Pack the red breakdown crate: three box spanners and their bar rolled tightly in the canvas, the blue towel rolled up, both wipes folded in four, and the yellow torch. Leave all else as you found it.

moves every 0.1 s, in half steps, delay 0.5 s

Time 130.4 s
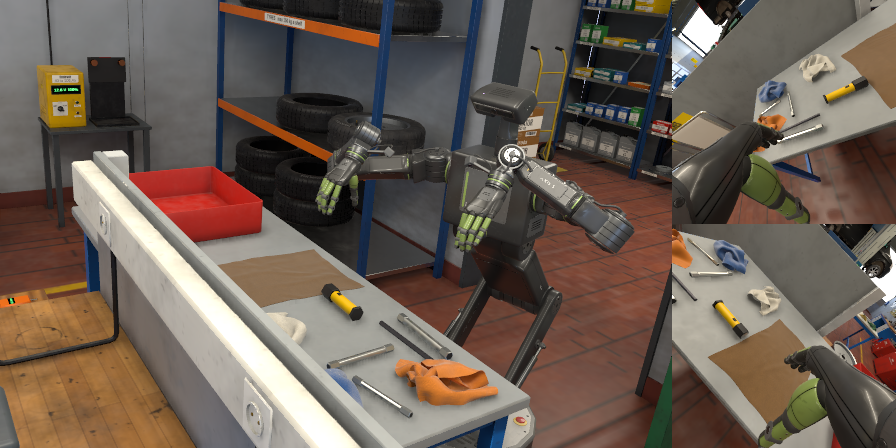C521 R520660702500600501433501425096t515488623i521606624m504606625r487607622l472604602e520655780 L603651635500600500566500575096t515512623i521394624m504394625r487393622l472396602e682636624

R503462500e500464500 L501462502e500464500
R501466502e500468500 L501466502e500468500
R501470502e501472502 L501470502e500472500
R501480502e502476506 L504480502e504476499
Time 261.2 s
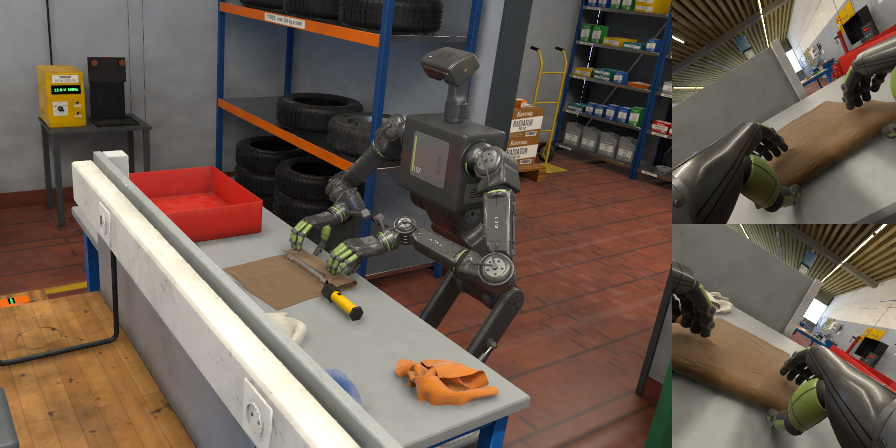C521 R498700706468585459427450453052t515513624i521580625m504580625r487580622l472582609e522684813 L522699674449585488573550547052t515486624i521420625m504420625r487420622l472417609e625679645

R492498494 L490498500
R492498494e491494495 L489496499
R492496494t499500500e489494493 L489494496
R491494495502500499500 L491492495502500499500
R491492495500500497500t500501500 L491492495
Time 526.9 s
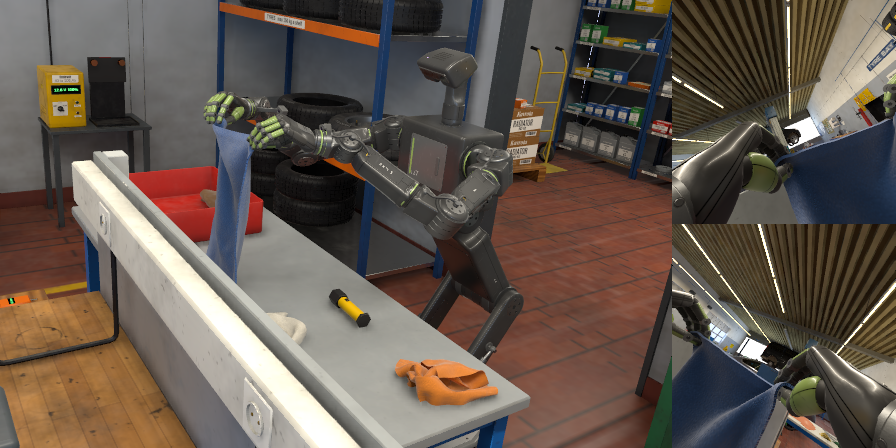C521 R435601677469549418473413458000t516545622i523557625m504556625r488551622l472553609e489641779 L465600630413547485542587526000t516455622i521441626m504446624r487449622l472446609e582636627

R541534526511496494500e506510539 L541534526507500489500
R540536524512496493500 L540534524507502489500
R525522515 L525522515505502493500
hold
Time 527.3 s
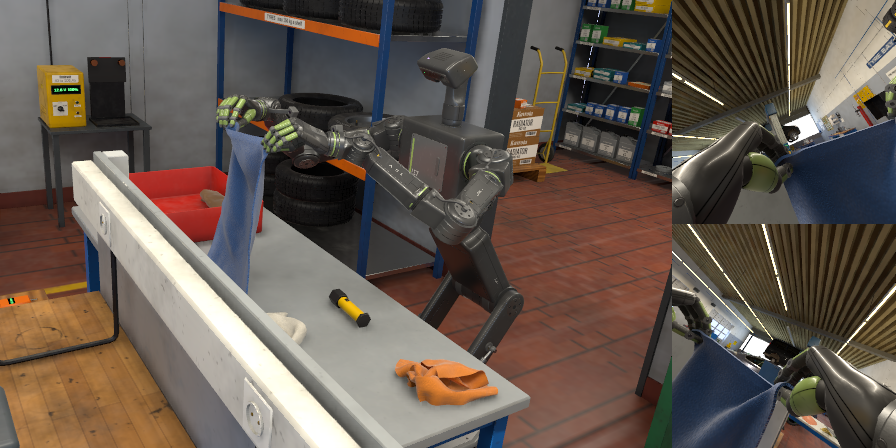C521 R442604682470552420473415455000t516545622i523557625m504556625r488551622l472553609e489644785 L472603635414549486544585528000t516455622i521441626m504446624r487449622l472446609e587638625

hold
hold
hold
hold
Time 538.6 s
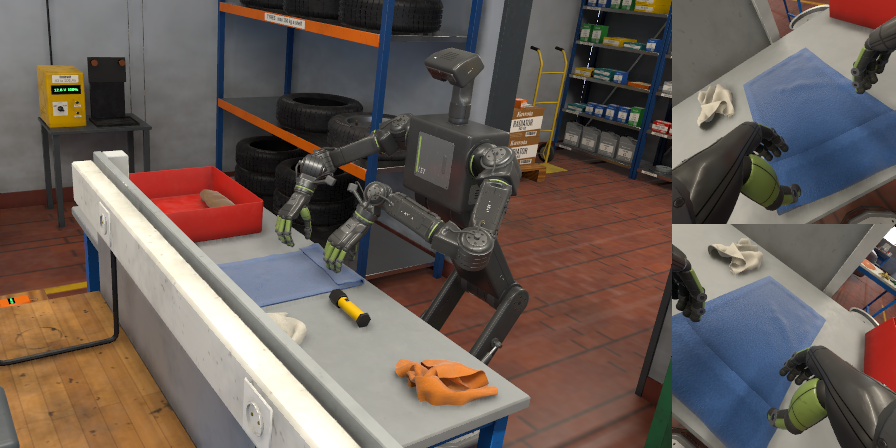C521 R491693713522598496427514433049t514515625i521579625m504579625r488580622l473582609e503660806 L523691674505597524583483553050t514485625i521421625m504421625r487420622l472418609e605659636

R541504506493510511500i500502500m500502500r500502500l500502500 L522504518493500511500t500502500i500498500m500498500r500498500l500498500
R550506508492510512500 L526506520491500515500t500502500
R549506506490510510500t500498500i500502500m500502500r500502500l500502500 L526508520491500515500t500503500i500498500m500498500r500498500
R546506506492510509500 L524508519493500513500t500502500
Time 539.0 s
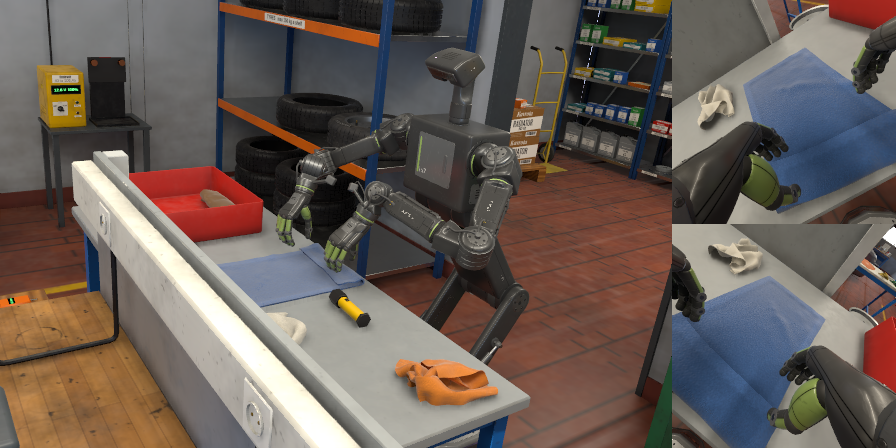C521 R491693713522597496427514433049t514515625i521579625m504579625r488580622l473582609e503660806 L523691674505597524583483553050t514485625i521421625m504421625r487420622l472418609e605659636

R545508505493510511500t500497500i500502500m500502500r500502500l500502500 L522510518492500512500t500502500i500498500m500498500r500498500l501498500
R542508504493510511500l500501500 L521512516492498512500
R539510504494510508500i500502500r500502500l500501500 L521512516493498511500t500502500
R532512505494506508500 L517514515495500509500t500501500m500499500
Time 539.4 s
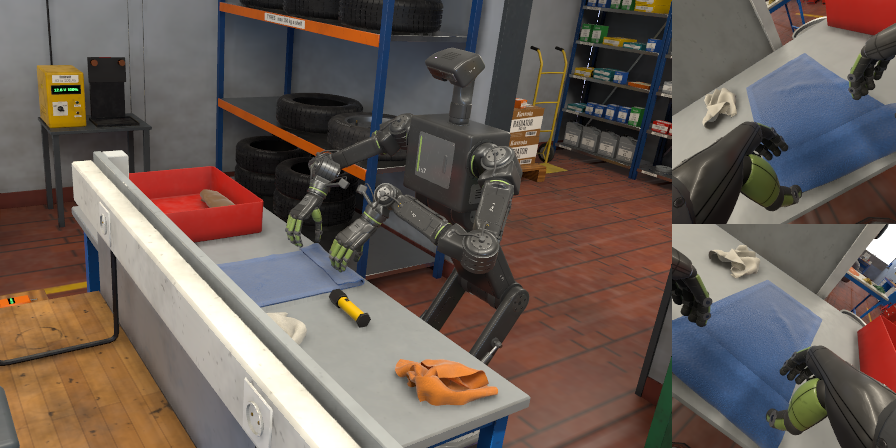C521 R499694714515598490422505437052t515513625i521581625m504581625r488581622l473584609e506663808 L527693677497598519584492553053t515487625i521419625m504419625r487418622l472416609e608661636

R525514503495504507500t500499500m500501500l500501500 L512516511496500508500t500501500i500499500m500499500r500499500l500499500
R517518502497504505500 L508518506497500505500
R510520502t500499500i500501500m500501500r500501500l500501500 L507520505497500503500t500501500i500499500m500499500r500499500
R506522501498500501500 L504522502497500503500
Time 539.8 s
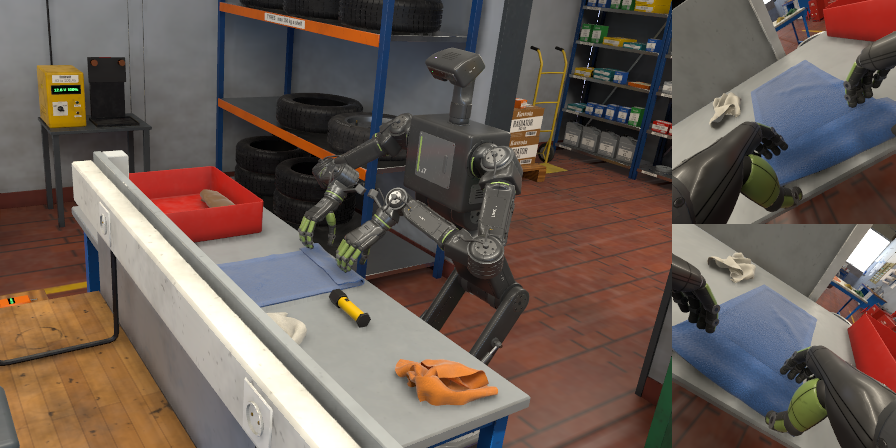C521 R508697715506599484418496443057t515511625i521583625m504583625r488583622l473586609e509668809 L531695681488598513584504554057t515489625i521417625m504417625r487417622l473414609e613665637

R501520502497500503500 L503522503498500504500
R503512503
Rm500501500 L503502500
R501504502
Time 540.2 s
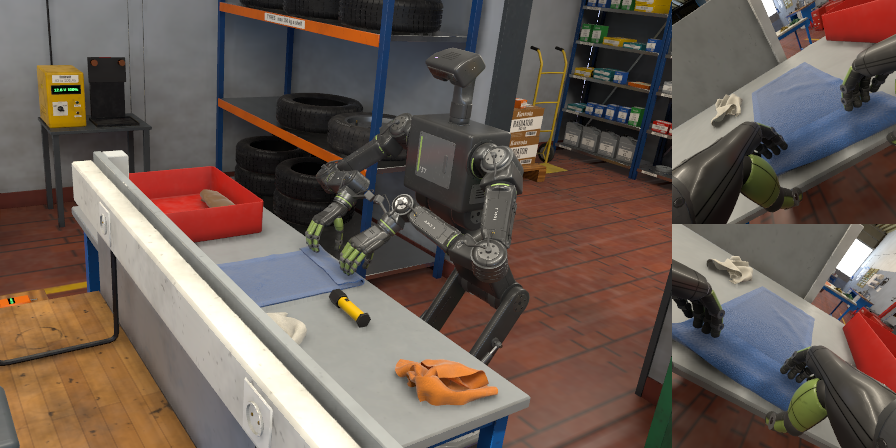C521 R512700715501598481416491446058t515510625i521584625m504584625r488584622l473587609e513673810 L533699682483598510584509554059t515490625i521416625m504416625r487416622l473413609e616668638

hold
Rt500501500i500499500r500496500l500496500 L504502502t500499500i500501500r500504500l500504500
R508506506498500504500m500499501r500499500l500499500 L509504505498500504500r501500500l500501500
R514508511495500509500t500500499m500500501r500496500l500497500e508504516 L515506509493500511500t501500500r500503500l500503500e514506501
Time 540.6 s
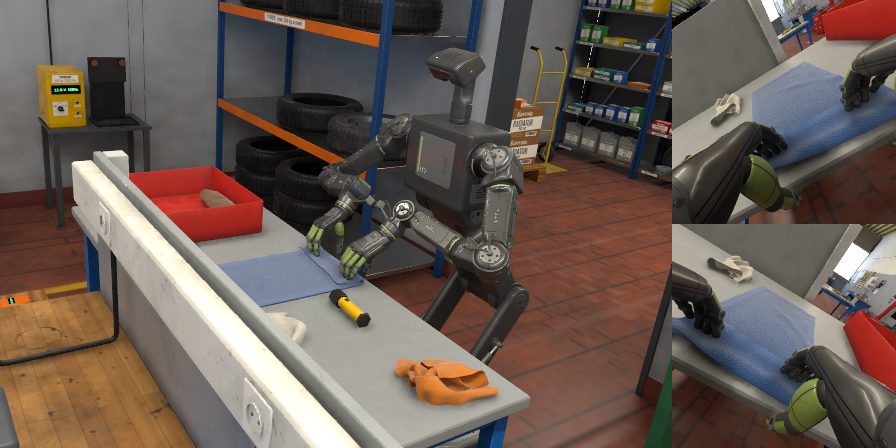C521 R513703715500598479416488447060t515510625i521584625m504585625r488585622l473587609e515674811 L533703683480598508583512554060t515491625i521416625m504416625r487415622l473413609e618670639

R520508515493500513500t500504500i500497500m500499500r500495500l500497500 L520508512492500512500t500495500i500503500m500502500r500506500l500504500
R521508514493500513500t500500499i500499500m500499500r500497500l500499500 L521506514492500512500t500501500i500501500m500501500r500503500l500501500
R520508512492500512500t500505500i500497500m500498500r500495500l500497500 L521506514492500512500t500496500i500503500m500502500r500505500l500503500
R520508512492500512500t499500500i500499500m500500501r500499500l500501500 L521508514493500513500t500501500i499500500m500502500r500500499l500497500
R520508512492500512500t500500501m500497500r499500500l500502500 L519508513493500513500i499500500m500503500r500500499
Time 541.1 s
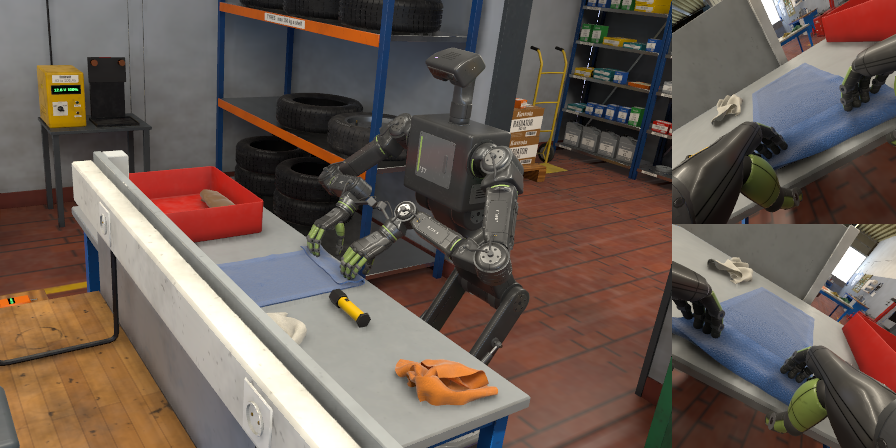C521 R513704715498597478416486447059t515510625i521584625m504585625r488584622l473584609e515675812 L534703683479597507583514553060t515490625i521416625m504415625r487416622l473416609e619670639

R519508513493500511500t500498500r500501500 L519506513493500511500t500501500i500499500r500499500
R513506510495500507500m500496500 L512504508495500507500
Rm500496500 Lm500503500r500501501
Rm500496500
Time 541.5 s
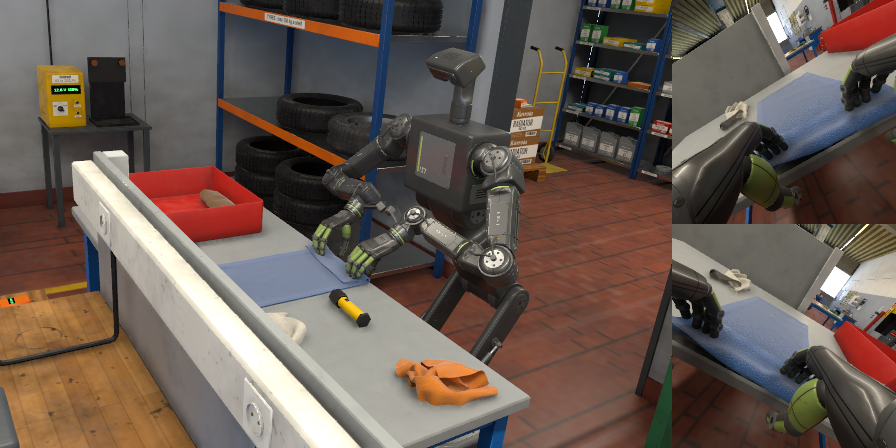C521 R517705718486595471419472448056t515513624i521582625m504585625r488582622l473582609e519677816 L538704685468595500581528552056t515488625i521418625m504416625r488418622l473418609e623673641

Rm500495500r500499500
L503500500m500503500
Rt500501500i500499500r500498500l500499500 Lt500499500i500501500m500503500r500502500l500501500
R500502500501500502500t500503500m500498500r500494500l500494500 L502502499500500503500t500497500i500502500m500501500r500506500l500506500
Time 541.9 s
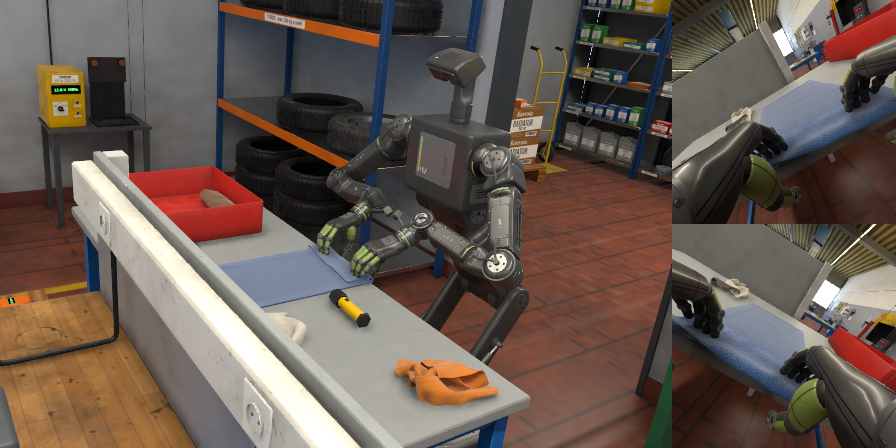C521 R519706719480592466421464450056t515512624i521582625m504584625r488584622l473585609e522679820 L540705687461592496579536550056t515488625i521418625m504417625r488416621l473415609e627675642

R499504498498500507500t501510500i500495500m500497500r500494500 L499502498495500507500t501490499i500505500m500503500
R497504500493500511500t500505500m500495500l500496500 L497502497493500511500t500496500i500505500m500505500l500504500
R497504500493500511500t500503500i500497500m500498500r500495500l500497500 L496502498493500511500i500502500m500501500r500505500l500503500
R496504498493500511500t500508499i500495499m500496499r500494500l500496500 L496502498493500511500t500494499i500505499m500503499r500506500l500504500
R496502498493500511500t500499500i500499500m500499500l500496500 L497502497493500511500t500498500i500501500m500501500l500504500
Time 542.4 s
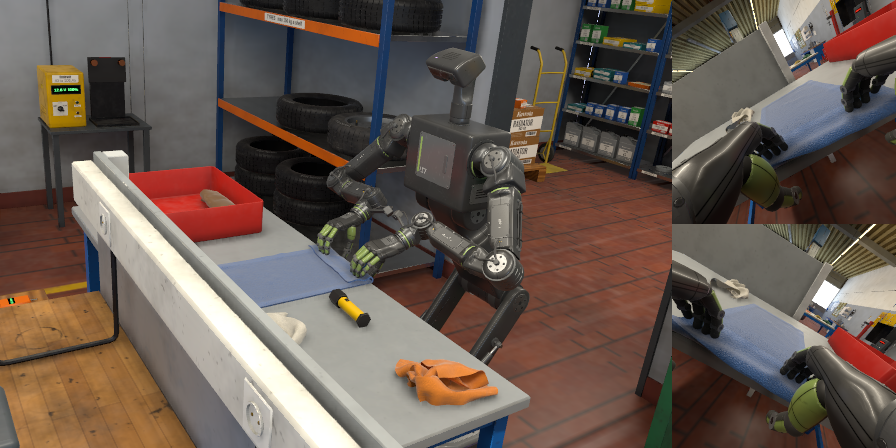C521 R519706719479592466421464450055t515512624i521581625m504583626r488583622l473584609e523679820 L540705687460592495579536550056t515488625i521418625m504418625r488417622l473416609e627675642

R496502498495500509500t500505500i500497500m500498500r500495500l500497500 L497502497495500509500t500493499i500504500m500502500r500504500l500503500
R496502498495500507500i500496501m500496501r500495500l500497500 L496500498495500509500t499497501i500504501m500505501r500505500l500503500
R497500497495500504500r500494500l500496500 L496498498r500505500l500504500e497498500
R495498497t500503500i500495500m500495500r500495500l500495500 L495498497t500497500i500505500m500505500r500505500l500505500e495496497
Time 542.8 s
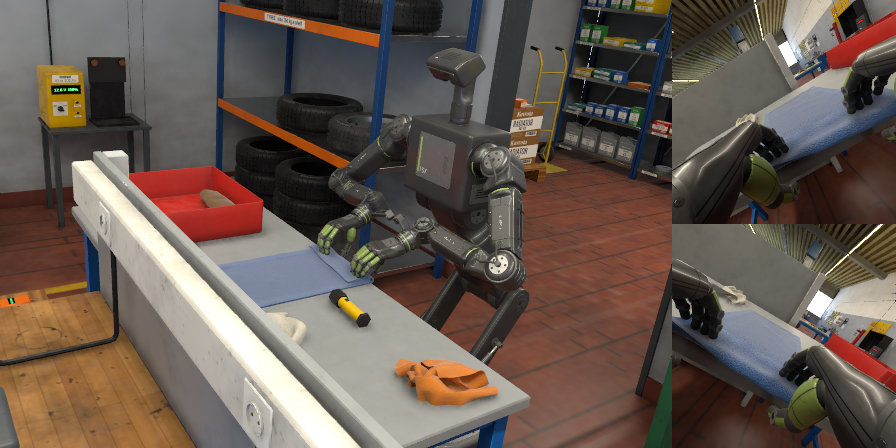C521 R518706719473589462424456451045t515518624i521577625m504579625r488578622l473579609e524680821 L539705686454589492576544548046t515483625i521423625m504422625r488422622l473421609e629676643

R495498497502500499500t500503500i500493500m500495500r500494499l500495500 L495498497503500497500t500495500i500506500m500505500r500506499l500505500e493496495
R495496497505500493500t500503500m500495500r500495499l500496500 L495496497505500493500t500495500i500506500m500505500l500504500e491494495
R495494497509500485500t500503500i500495500m500495500 L495494497509500485500m500505500r500504500
R495494497512500480500t500503500m500495500r500496500l500498500e475486482 L495492497512500480500t500497500i500504500m500505500r500504500l500502500
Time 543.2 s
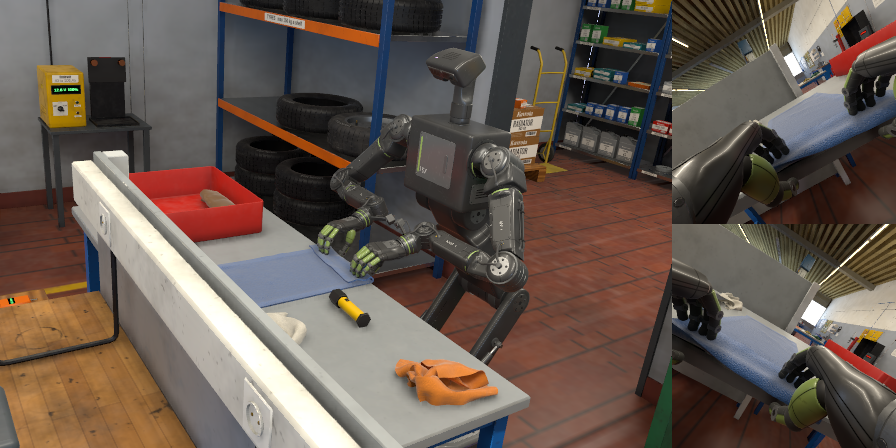C521 R517706718467585458428449453038t515522624i521574625m504576625r488573622l472574609e526680822 L538705685448584487572552546037t515477624i521426625m504424625r488427622l472426609e631677644

R495494497515500475500t499504500m500495500 L495492497514500476500t500498499i500503499m500501499r500506500l500505500
R495494497519500472500t500505499i500495499m500498500r500494500l500495500 L495494497517500473500t501492498i500506499m500502499r500506500l500505500
R495494497520500471500t500508498i500494498m500498499r500494500l500494500 L496494495520500471500t501489497i500506498m500503499l500505500
R495496497520500471500i500494499m500498499r500494500 L497494497520500471500t500493498i500504499m500502500
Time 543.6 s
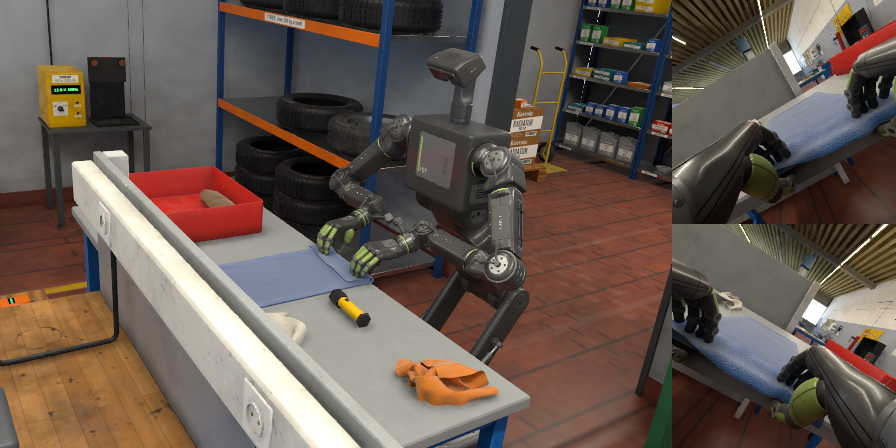C521 R516705717469586460427451453027t516526624i521567626m504570625r488568622l472568609e525680821 L537704685450586489574549547026t515472625i521433626m504431625r488433621l472432609e629676643

R496498498519500469500t500505499 L496496498517500470500t500496499r500502499e468478490
R497498497519500469500m500499500 L496496498517500470500t500498499i500502499r500502499
R499498498519500472500t500503499i500498499m500499500r500497499l500499500 L496498498519500472500t500497499m500501500
R499500498517500473500t500504499i500497499m500498500 L496498498518500475500t500496499i500503499
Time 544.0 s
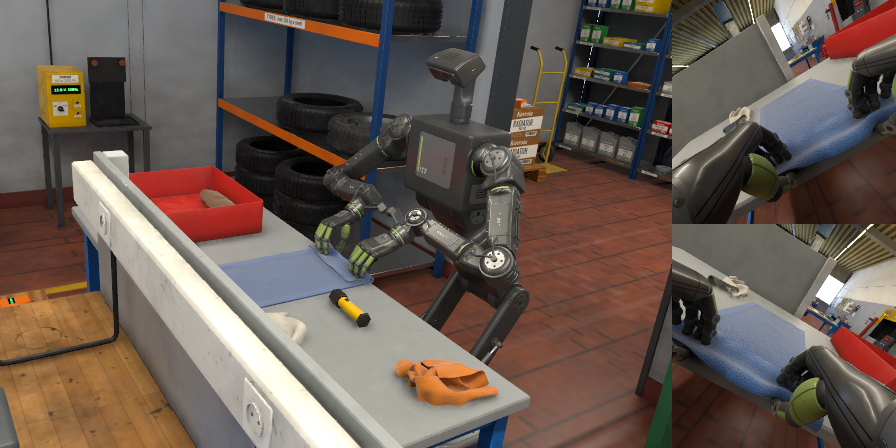C521 R515704717485594470419471448022t515528624i521563625m504567625r488564622l472565609e519677817 L536703684467594499581529551017t516468624i521438625m504434624r487436622l472437609e624673641

R496500498517500473500t501505499i500496499m500498500l500498500 L496496498515500475500t500495499i500503500m500501500
R496500498517500473500t501505499e481484474 L496498498515500475500t501494498i500504499
R496500498517500473500t501506498i499496499m500499500 L495498497517500476500t501493498i500505499m500501500l500501500
R496498498515500475500t501507498i499495499m500498501l500499500 L495498497517500476500t501492497i499506498m500502500
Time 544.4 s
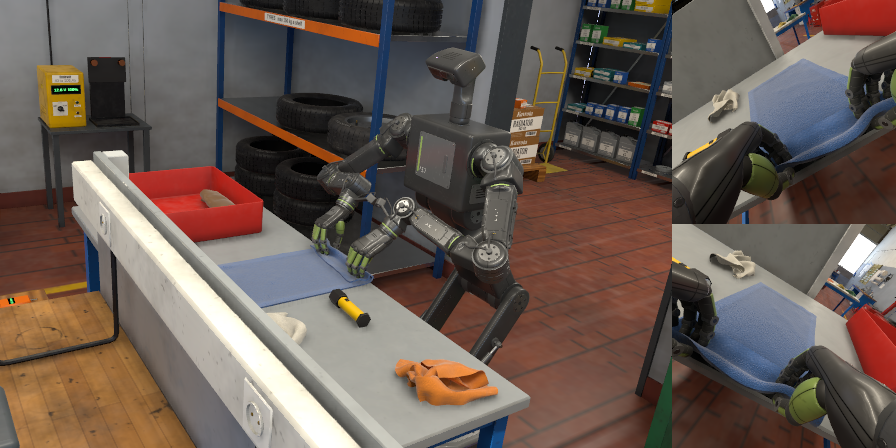C521 R515703716506598483416496446012t515534623i521558625m504564624r488561622l472561609e514674811 L536702684488598512584504554009t516462622i521441624m504436624r488438621l472439609e618669639

R496500498515500475500t501508497i499494498m500498500r500499500 L496498498514500476500t501491497r500501500
R497500497515500477500t501510497l500499500 L496500498514500476500t501489496i499507498m500502500l500501500
R497500497515500477500t501512497i500493498m500498500l500498500 L496500498515500477500t501488496
R496500498515500477500t501513496i500492498r500499500 L496498498514500479500i500508498m500502500r500501500l500501500
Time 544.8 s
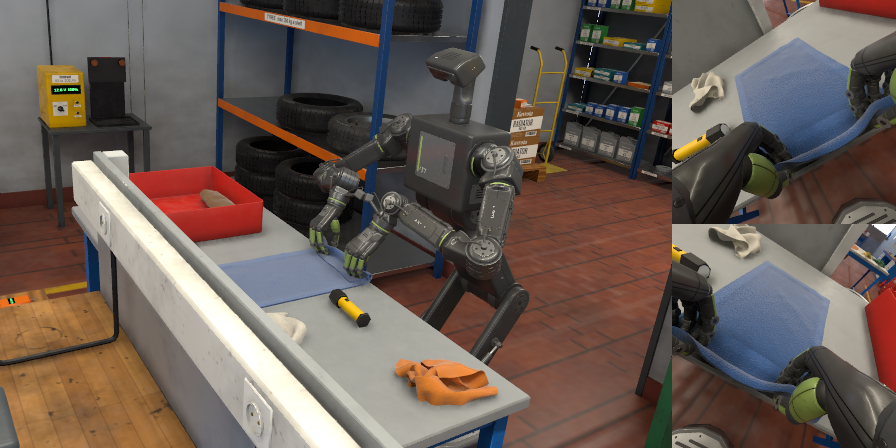C521 R514702716524597495417518447007t516537622i521557624m504561623r488559621l472559609e510671805 L535701683506597524583481553006t516460622i521442624m504438624r488440621l472439609e612666638

R496500498515500477500t502514495i500491497m500498500 L496498498514500479500l501501500e477488503
R496500498514500479500t502514495i499490497m500498500l500498500 L495500497514500479500t502487495i500509497m500502500l501502500
R496500498512500477500m500498500 L495502497514500479500m500502500
R496502498514500476500t501515494i499489496 L496502498514500479500
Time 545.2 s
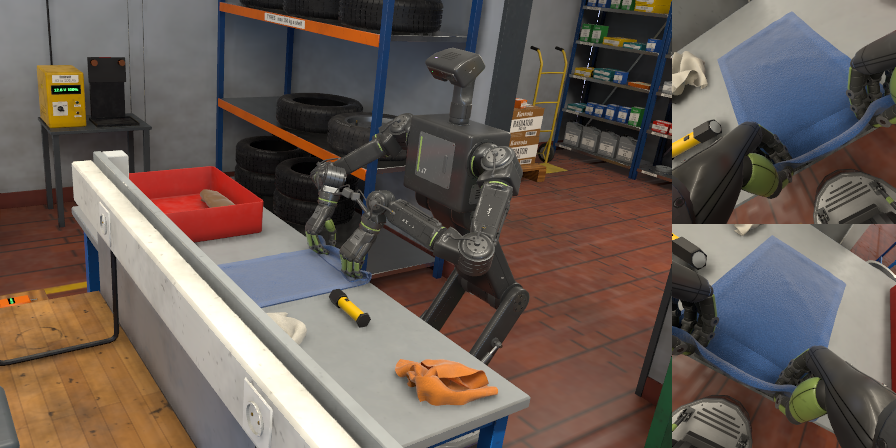C521 R513702715541591506422538450005t515538622i520556624m504559623r488557621l472558609e508669799 L534701683523591535578461549004t515460622i520442624m504440623r488441621l472440609e607664639

R499502498512500483500t502516494m500498500l500499500 L499502498510500484500
Rl500499500 Lt501486495m500501500l500501500
Rt502515494 Li499509497
Rt502515495i500490497l500499500 L504502502
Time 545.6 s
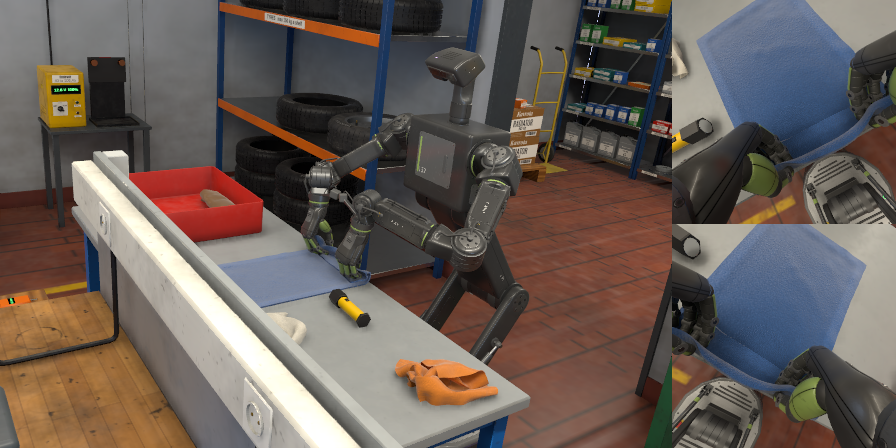C521 R513701715556582515430556455003t515538623i521556625m504557623r488556621l472556609e507667793 L533700682538581544570444544003t515460622i521443624m504441623r488442621l473441609e601662640

Rt501514495 Lt502485494
R497500500502500496500t501513496 L499502498502498496500i500510497m500502499l500501500
R492498496505500493500i499491497m500499500l501499500e491486486 L493498495504498492500t502485494
R489496493506500492500t501512496e487478484 L488498492505500491500
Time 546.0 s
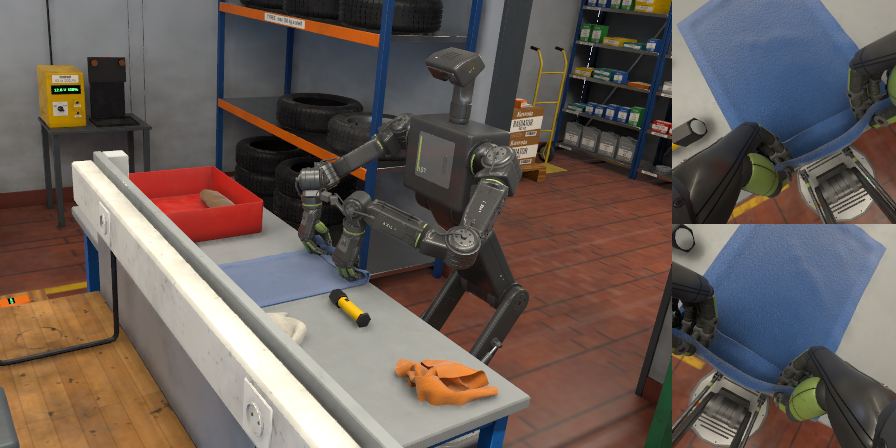C521 R512701715563575520436565459003t515538623i520555625m504556623r488556621l472555609e506666789 L533700682545575549564435541003t516460623i521443624m504442623r488442621l473442609e598661641

R485496491505500493500t501510497i499492498e489480483 L487498490505500493500m500502500
R485496491502500496500t501509498i500493498m500500501l500499500e493486485 L487498490503500497500
R489498493500500497500t500507498i500494498r500501501e496490488 L488498492502500499500
R489498493t500507498l500499500 L489498493
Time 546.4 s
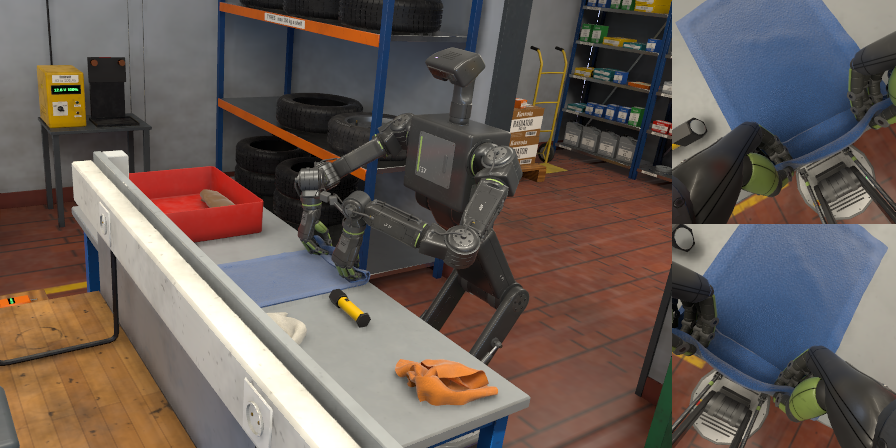C521 R512701714565573521437567460003t516537624i521555625m504555623r488556621l472554609e506666789 L533700682546574550563434540003t515460623i521443625m504442623r488442621l473443609e597661641

R489500493500500500500t500505498i499495498l500499500 L489500493t501486495l500501500
R493500495t500504499i499495499l500499500 L491500495i499509497
Rt500503499i500496499m500501500 Lt501487495i499508497
Ri500496499
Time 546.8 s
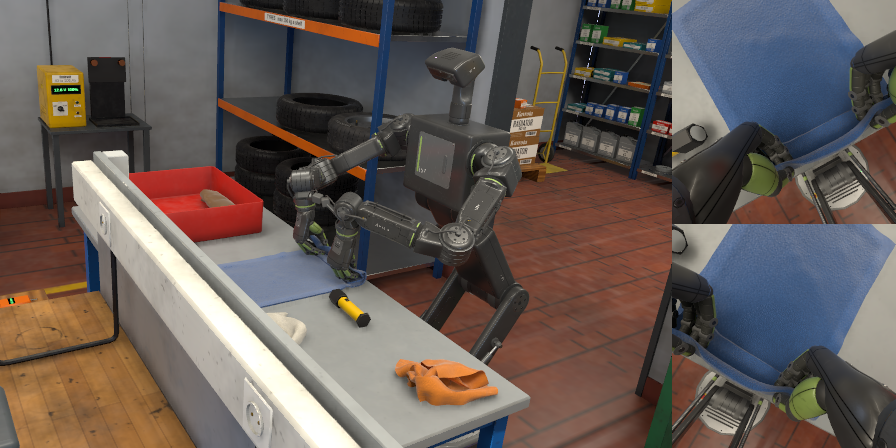C521 R509700713568570523440570462004t515536624i521555626m504556624r488556621l473553609e504662785 L530699680549570552560429538003t516461623i521443625m504443624r488442621l473444609e594660643

Rt500503500 Lt501488496m500501500
R501498502 Li500508498
R500496500495500507500i500498499l500501500 L503498500495500507500t501490497i500507498l500499500
R500494500488500520500t500503499i500500499m500501501l500504500 L503496500488500520500t500496499i500503499m500499500r500499501l500497500
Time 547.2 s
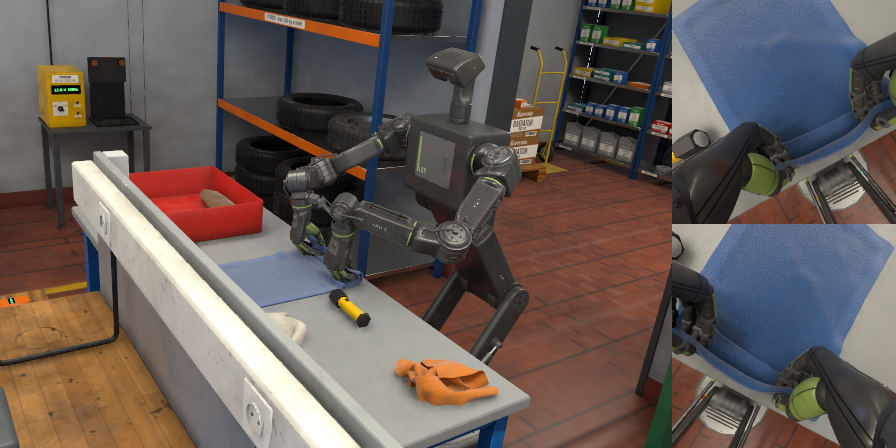C521 R507700711568570523440571462004t515536624i521555626m504555625r488557622l473552609e504661784 L527699679549570552560429538003t516461623i521443625m504443624r488442621l473445609e592659643

R501492502483500527500t500499499i500504499m500504501r499503500l500506500 L501494502483500527500t499503501i500498500m500498501r500498501l500494500
R504492502481500528500t500500499i500503499m500501500r499501500 L504492502481500528500t499504501m500499501r500499501
R501492502483500527500t500496500i499506500m500506500r500505500l500506500 L501492502483500527500t499508501i500495500m500496501r500497500l500494500
R501494502485500523500t500498500i500503500m500502500r500502500l500506500 L500492500486500524500t500505500i499498500m500499500r499500500l500498500
R500496500487500519500t500494500i500506500m500506500r500506500l500507500 L500496500488500520500t500507500i500494500m500495500r500495500l500494500
